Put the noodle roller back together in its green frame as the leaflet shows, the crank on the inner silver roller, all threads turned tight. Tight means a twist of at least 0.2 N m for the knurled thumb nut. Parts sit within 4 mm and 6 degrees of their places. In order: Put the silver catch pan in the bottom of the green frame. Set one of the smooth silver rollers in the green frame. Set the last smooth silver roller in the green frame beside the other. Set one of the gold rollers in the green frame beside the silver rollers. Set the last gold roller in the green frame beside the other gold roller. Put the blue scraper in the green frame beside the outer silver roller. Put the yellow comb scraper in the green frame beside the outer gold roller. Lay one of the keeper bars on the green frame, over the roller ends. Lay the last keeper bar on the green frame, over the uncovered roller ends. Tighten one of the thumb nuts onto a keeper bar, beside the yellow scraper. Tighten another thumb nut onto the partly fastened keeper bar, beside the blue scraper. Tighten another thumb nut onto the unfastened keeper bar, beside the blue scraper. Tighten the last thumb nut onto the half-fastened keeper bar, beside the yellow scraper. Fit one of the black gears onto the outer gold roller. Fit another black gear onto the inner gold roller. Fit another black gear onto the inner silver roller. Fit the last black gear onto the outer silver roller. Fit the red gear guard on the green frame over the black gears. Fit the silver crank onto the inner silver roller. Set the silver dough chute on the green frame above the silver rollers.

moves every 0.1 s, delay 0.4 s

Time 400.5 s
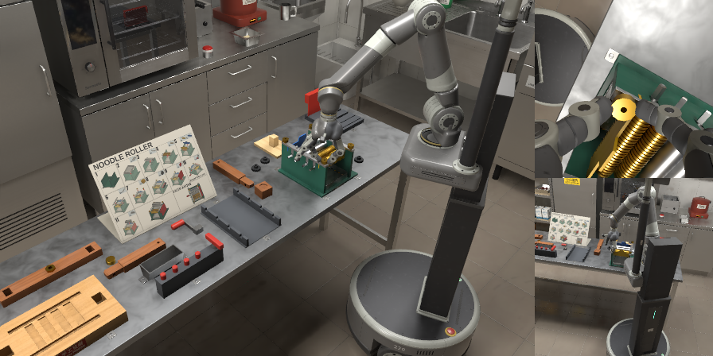C536 R558773656500600500410500543021t500477675i530600674m500521677r470598675e631637662

R500499499500527500500t500498500m500501500
R500500499500486500500t500497500m500502500
R500500500500458500500
R500500500500450500500
R500500500500450500500i500501499r500502499
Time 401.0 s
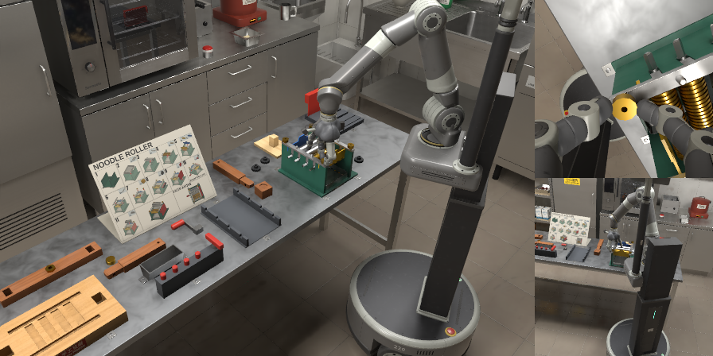C536 R558772656500600500479500598023t500476676i530599675m500523678r470597676e631637659

R500500500500450500500t500499500i500504497r500505497
R501500500500450500500i500506497r500506497
R501499501500450500500t500499500i500514491m500501500r500515491
R500499501500450500500t500499500i500515490r500516490
R500500500499451500500i500515488r500515490
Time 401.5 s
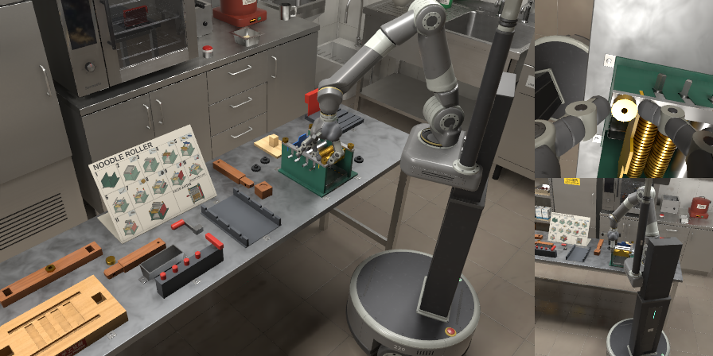C536 R558773656500600500416500554028t500473676i530600675m500524678r470598675e631637661

R500501500500451500500i500511491m500501500r500512491
R500500500500450500500i500508494r500508493
R500500500500450500500r500505495e499500502
R500500501500450500500i500502498r500504496
R500500500500450500500i500501499
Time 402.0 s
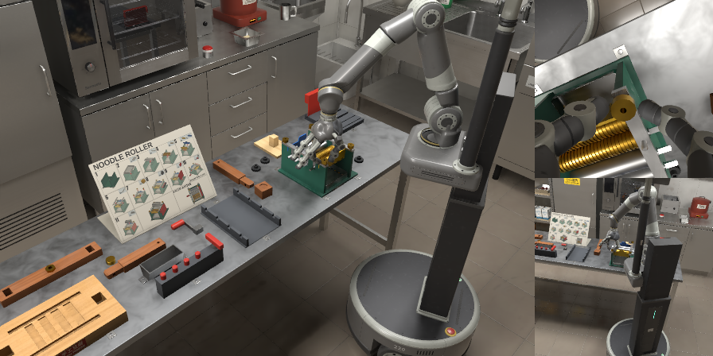C536 R558772656500600500407500462030t500472676i530618662m500525678r470617663e631637664

R500500501500450500500r500505496
R500500500500451500500r500505496
R500500500500451500500
R500500500500450500500t500501500m500499500r500501499
R500500500500450500500t500506498i500497503m500490497r500499501
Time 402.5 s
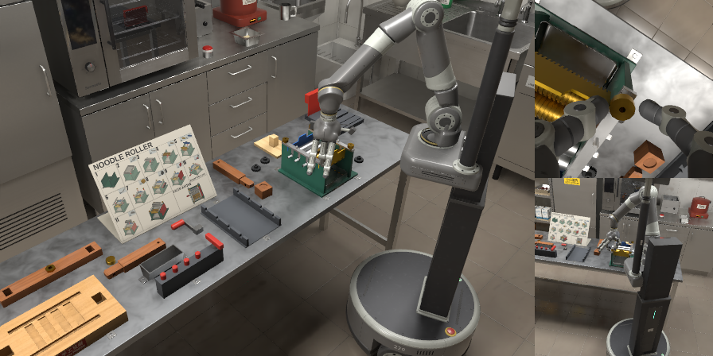C536 R558772656500600500479500402030t500472676i530624657m500526678r470621661e631637667

R500500501500462500500t500503500i500500501m500497500r500501499
R500500500500483500500t500506499i500498501m500492498r500501499
Rt500513495i500496503m500482493r500498502
Rt500521492i500493506m500469486r500494505
Rt500519492i500493505m500473487r500491507
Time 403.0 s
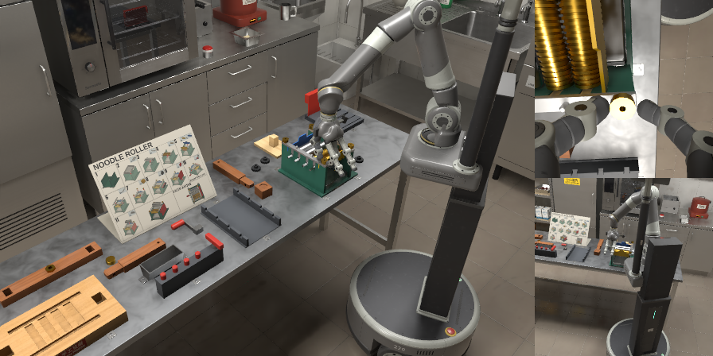C536 R558773656500600500566499425024t500474675i530624657m500522677r470623659e630637671

R500499500500508500500t500518494i500494504m500476490r500491507
R500499500500527500500t500516494i500495503m500478491r500494505
R500499500500544500500t500515495i500499501m500479492r500497502
R500499500500550500500t500514495m500481492
R500499500500550500500t500513496i500503498m500482493r500498501
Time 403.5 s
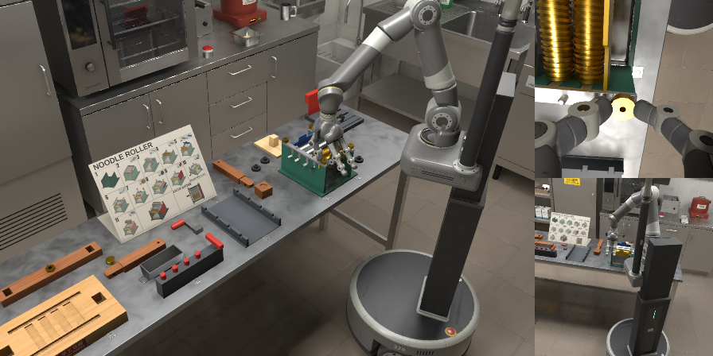C536 R558773656500600500571499429019t500476675i530612667m500519676r470614666e630637671

R501499500500550500500t500512496m500483494r500497502
R501499500500550500500m500484494r500497502
R500500500501550500500t500511497m500485495r500496502
R500500500500550500500t500510497m500486495r500498501
R500500500500550500500t500509497m500487495
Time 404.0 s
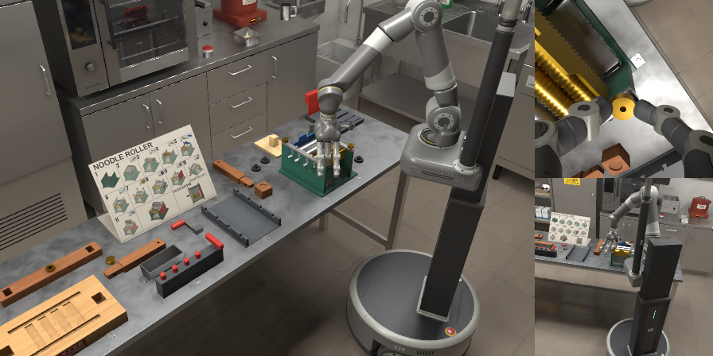C536 R558773656500600499495499400019t500477675i530607671m500519677r470608670e630637668

R501500500500550500500t500509497m500488496r500497501
R500500500500551500500t500508497m500488496
R499500503500551500500m500489496
R500500503500550500500t500506498r500496502
R500500500500550500500r500495502
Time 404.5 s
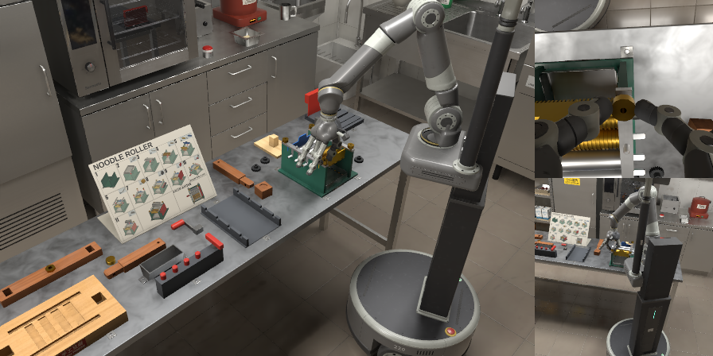C536 R558772656500600500415500447021t500476675i530605672m500520677r470604672e631637665

R500500500500550500500t500508497m500486495
R501500502500550500500t500509497m500484494r500496501
R501500501500550500500m500485495r500498501
R501500499500550500500t500505498i500502499m500491497r500499500
R501500499500550500500t500501500i500501500m500498500r500501500
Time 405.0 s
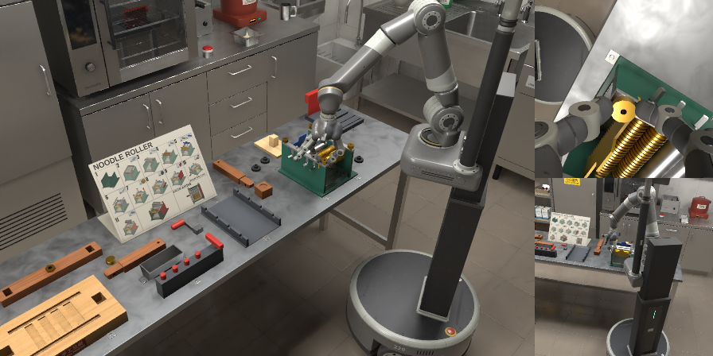C536 R558772656500600500408500539021t500477675i530605672m500521677r470597675e631636662

R503501501500535499500t500499500m500501500
R502500500500495500500t500497500m500502499
R500500500500463500500t500497500m500502499
R499500500500451500500
R500500500500450500500
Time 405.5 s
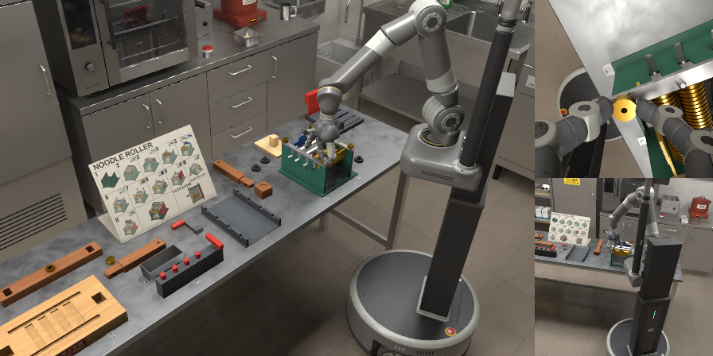C536 R558772656500600500476500597021t500477675i530606671m500522678r470595676e631636659

R500500500500450500500
R500500500500451500500t500499500i500507495r500510495
R500500500499451500500m500501501r500517491
R500500501500451500500t500498501i500514490r500519489
R500500501500451500500r500514490
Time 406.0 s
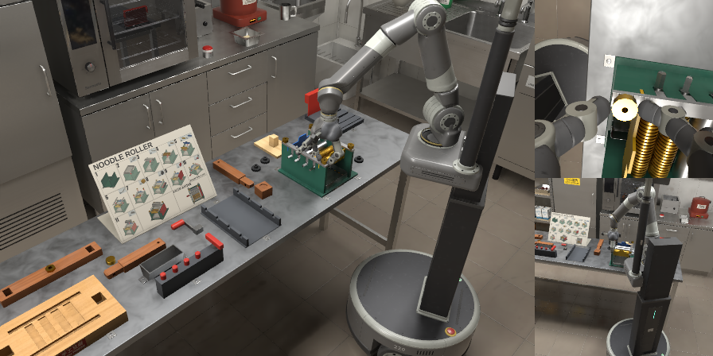C536 R558773656500600500418500558027t500474675i530605672m500524677r470596676e631637661

R500499500500451500500i500509493r500509493
R500500500500450500500i500505496r500508493
R500500500500450500500i500505496m500501500r500507494
R500500500500451500500
R500500500500459500500i500505496
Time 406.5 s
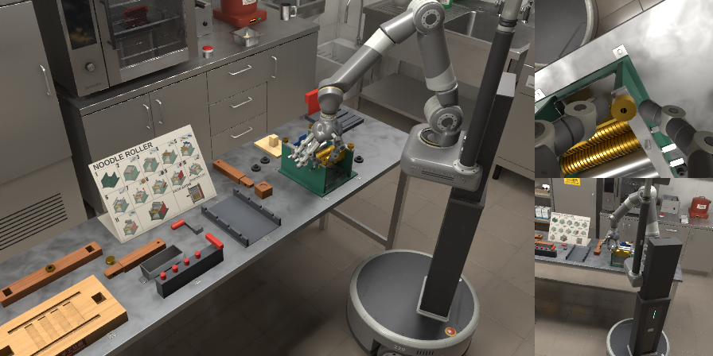C536 R558773656500600500405500468030t500472676i530616665m500525678r470616664e631637664

R500502500500478500500i500505495r500502499e498501499
R499503500
Ri500504496
hold
Rr500502498
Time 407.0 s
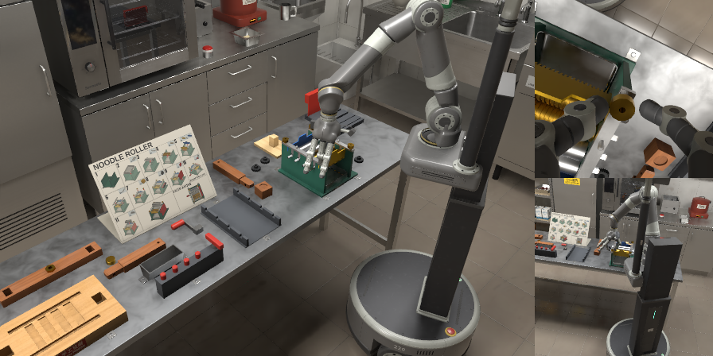C536 R558773656500600500464500407031t500472676i530621660m500526678r470624657e630637667

hold
Rt500506500i500504496m500494500r500502498
Rm500490500
Rt500502500m500495500
R500500500t500499499i500504496m500495500
Rt500509497i500503497m500490496r500501499
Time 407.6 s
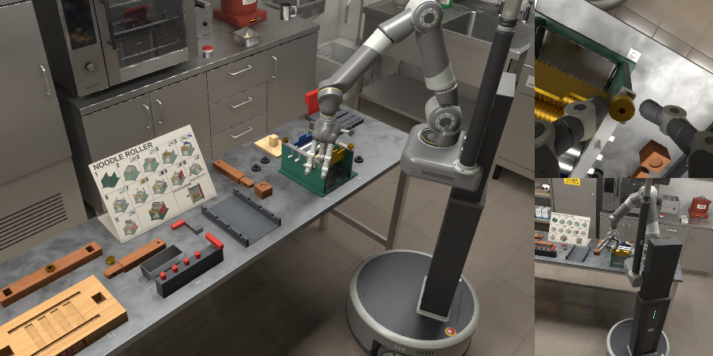C536 R558773656500600500463500407031t500472676i530621660m500526678r470623659e630637667

Rt500518493i500500499m500478490r500498502
Rt500526489i500497503m500467483r500494505
Ri500494504m500467483r500492506
R500500500500504500500i500494504r500491506
R500499500500515500500t500524490i500494504r500494504
R500499500500524500500i500492505r500498501
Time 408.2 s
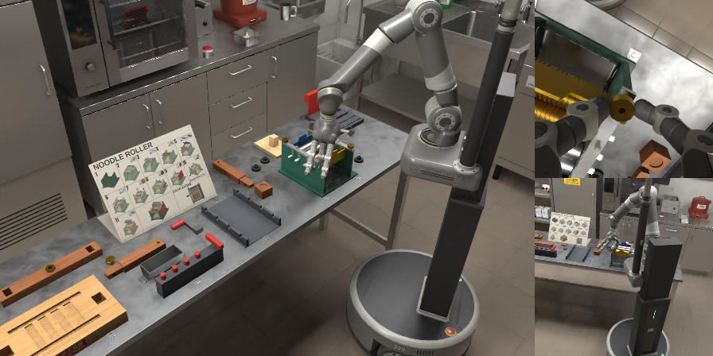C536 R558773656500600500463500407020t500475676i530619662m500519678r470621660e630637667

R500499500500527500500i500492505
R500499500500523500500i500492505r500503498
R500500499500512500500i500493504
hold
hold
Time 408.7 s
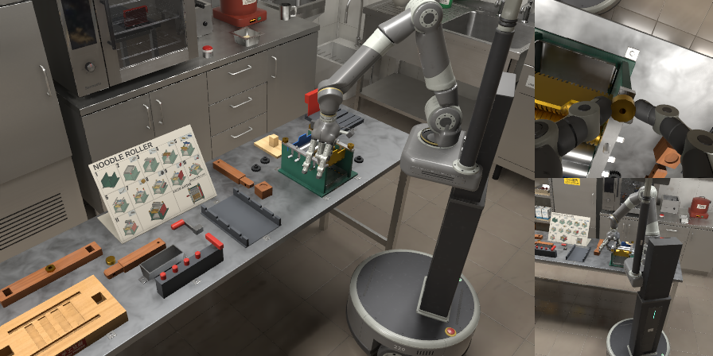C536 R558773656500600500445500417018t500477675i530609669m500519677r470605672e630637666

R500499499500507500500
R500499500500512500500t500518494i500499500m500474489r500503498
R500500500500509500500t500506498m500491497r500501499
Rt500499500i500501500m500501500r500501500
Rt500498500m500502500
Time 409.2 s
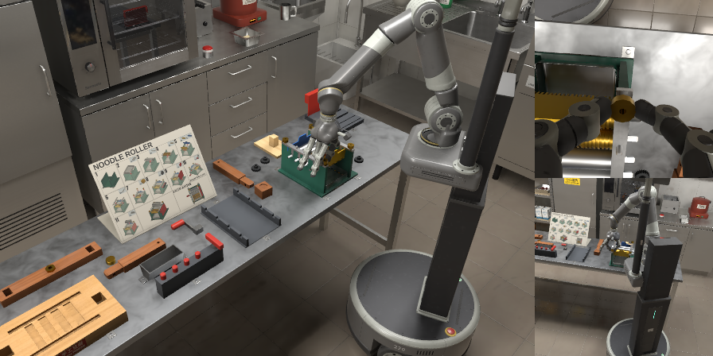C536 R558773656500600499429499429018t500477675i530600674m500519677r470604673e630637665

Rt500497500m500503500r500502499
R500500499
Ri500501499m500503500r500501500
Rt500499499r500501499
R500499500
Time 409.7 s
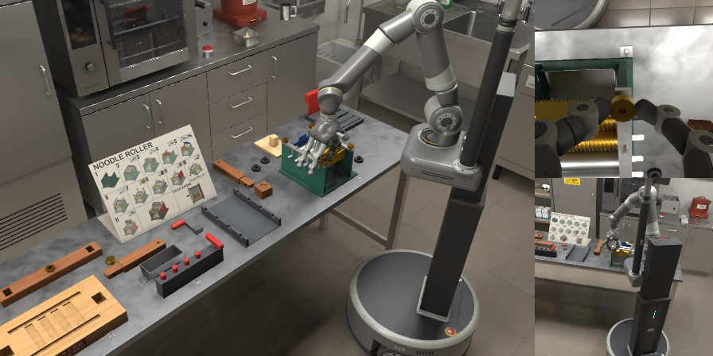C536 R558773656500600499422499438023t500475676i530600674m500521678r470603673e630637665

R500495500
R500491501
R500488501
R500488500t500501501i500510494r500508495
R500489500t500500501i500515490m500501500r500514491
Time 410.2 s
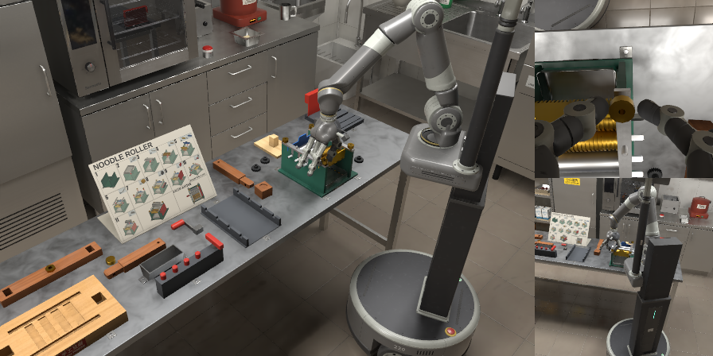C536 R558773656500600499422499438029t500472675i530601674m500524678r470602674e630637665

R500490500i500515490r500520486
R500493500i500514490r500514490
Ri500510492m500501500
Rr500505496
Rr500505495
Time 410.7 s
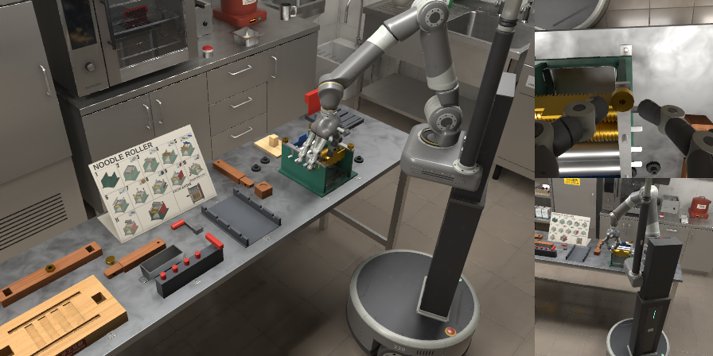C536 R558767656499600499422499438029t500472676i530612667m500525678r470608670e635635665

Rt500499500
Rt500491504i500501499m500509503r500504496
Rt500471507m500530506
Rt500449504m500548504r500505496
Rt500445497m500549498r500505496
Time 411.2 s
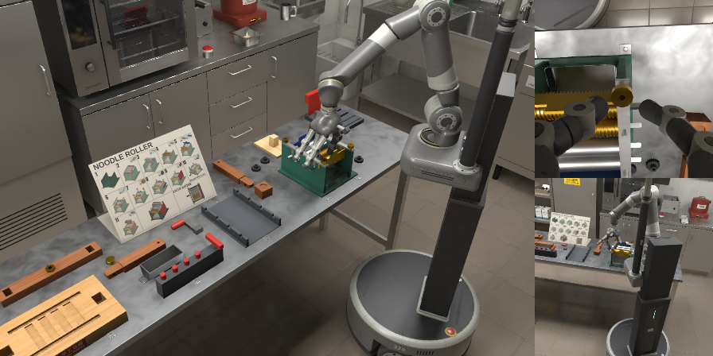C536 R558766656500600499422499438031t500472676i530624658m500526678r470620661e635635665

Rt500461494m500538494r500505496
hold
Rt500488496
Rr500502498
R499500501500501500500t500501499m500497500r500502498
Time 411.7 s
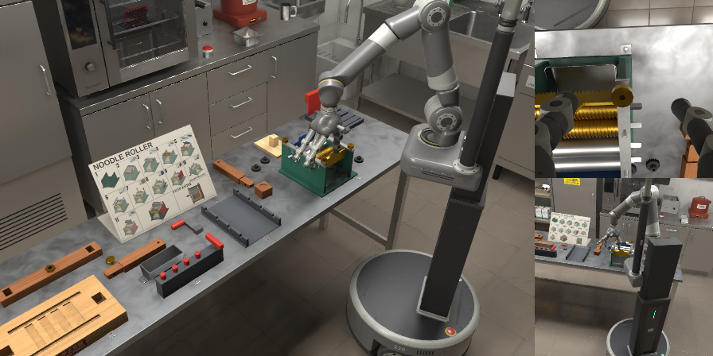C536 R558766656500600499422499438130t500422681i530624657m500576682r470622659e635635665

R492498506501508499500t500512500m500488500
R483497511501516499500
R474496516501522499500t500509499m500490499
R470496520501527499500t500508499m500490499
R467497522502530499500t500507499m500490499
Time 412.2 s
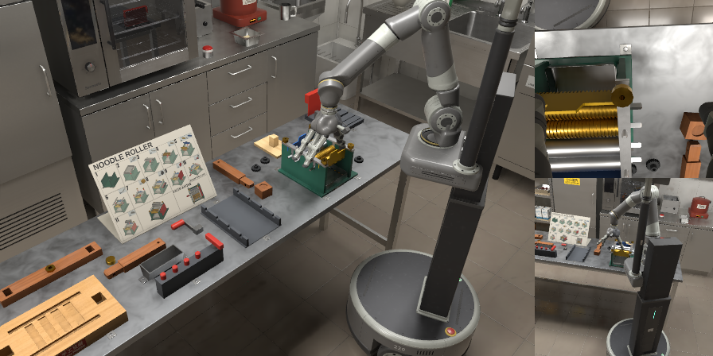C536 R558766656500600500421499438152t500407676i530624657m500589679r470623659e635635665

R465498522502531499500t500507500m500489500
R464499522502532499500t500507499m500488500
R465501523503532499500t500507499m500487500
R465504523503531500500t500508500m500488500
R465509522503531500500t500508500m500488500
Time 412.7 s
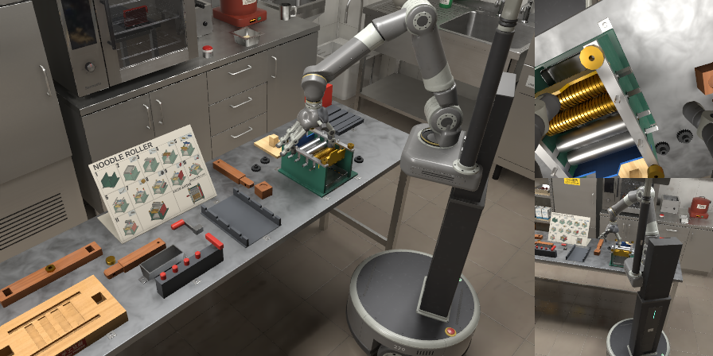C536 R544764665503600501402503478124t500423676i530624657m500571678r470622659e624639666

R466516522503531500500t500509500m500488496
R466523522503530501500t500509500m500488492
R467529522504529501500t500510500m500487486
R469534521504528501500t500510500m500488486
R469538519504527501500t500510500m500489490
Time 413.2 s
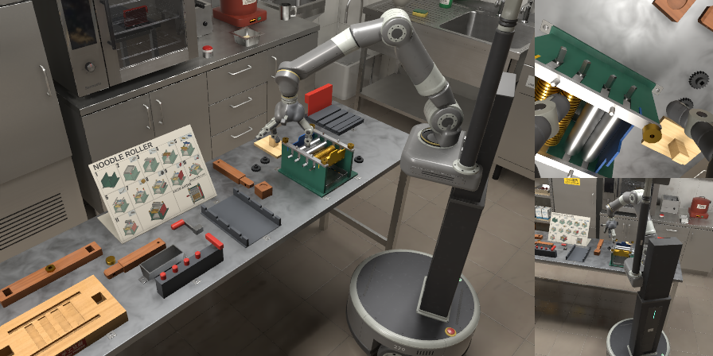C536 R524765678507600503408505539097t500433676i530624657m500553678r470622659e606650666

R470539519504527501500t500510496m500490495
R472538519503525502500t500512490m500491499
R474535518503523502500t500512486m500495500
R477529515503520502500t500513485m500495500
R482523512503516501500t500511490
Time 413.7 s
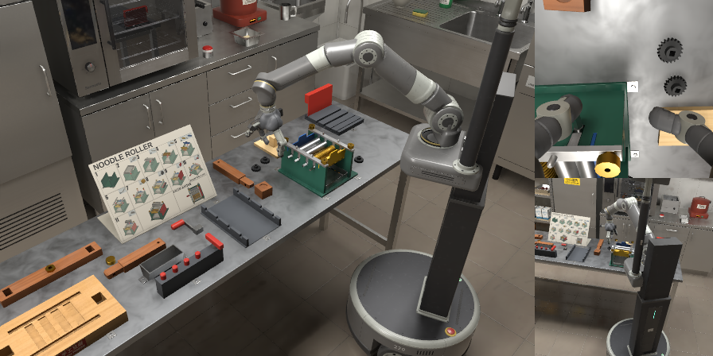C536 R507782689510599506444501583063t500446676i530624657m500533661r470622659e586670666

R490513506502509501500t500508495m500498500
Rt500506499
R500499500t500505500
hold
R500501501t500504499i500499501m500496498r500501499
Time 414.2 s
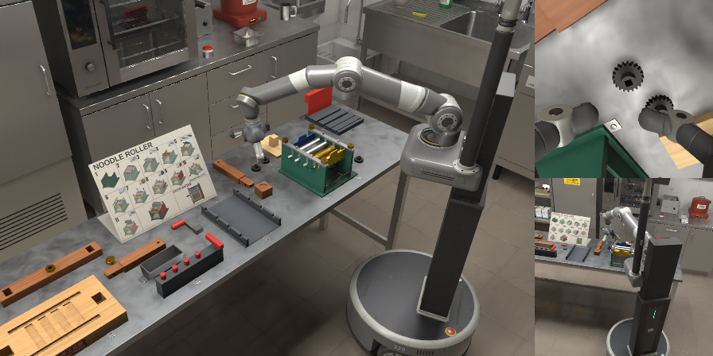C536 R493799698512599507482495598034t500466659i530624657m500523660r470622659e573694669

R500506501500503500500t500501500i500501500m500498499r500502498
R500512501500507500500t500503499i500496503m500494497r500500499
R499517502500508500500t500502501i500500499m500502501r500503497
R499518502500507501500i500501499r500505496
R500516501500506501500i500503497r500503497
